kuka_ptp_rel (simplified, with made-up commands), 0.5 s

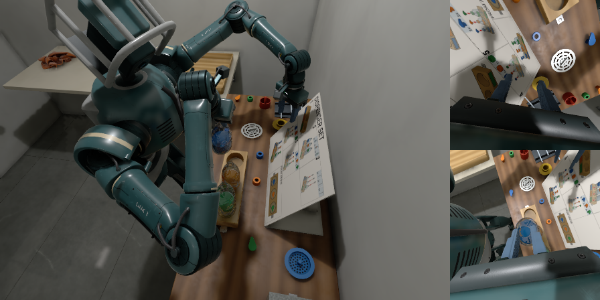R joints 90 35 -46 127 -69 95 15, 293 -48 1183, 5 49 -87, 99 -11 0, 23. L joints 121 30 -120 89 -63 79 93, 501 162 1052, 0 1 -100, -69 72 1, 52. Torso joints 403. Base. Camera 419 -521 1624, -15 64 -76, 98 18 -5

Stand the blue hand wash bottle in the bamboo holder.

R: PTP_REL {A1 -8.26, A2 -9.90, A3 -15.14, A4 -0.21, A5 -19.62, A6 -8.69, A7 -0.21}
R: GRIP(20.2)
